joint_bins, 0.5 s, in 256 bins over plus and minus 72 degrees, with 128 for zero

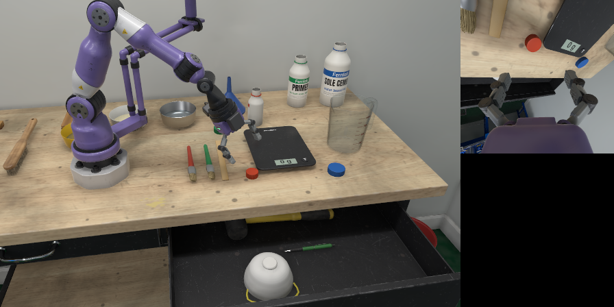R joints -29 17 114 -4 23 48, 332 203 991, 36 27 -89, 22 91 36, 82. Camera 767 -465 1513, -49 67 -55, 81 59 0

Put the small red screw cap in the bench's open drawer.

137 136 128 110 117 197 255
